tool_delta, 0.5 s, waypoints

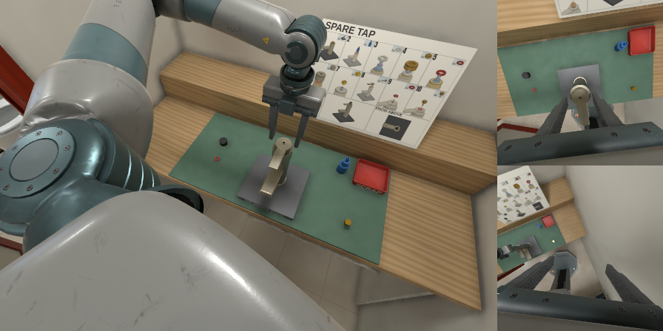R 416 -59 93, 12 99 -7, 54 -12 -83, 128. L 98 476 415, 0 100 0, 91 0 -41, 61. Base. Head 44 56. Camera 717, 0 83 56, 100 0 0

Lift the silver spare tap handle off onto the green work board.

R501500500 L500500526500500498500 B500500500 E499500
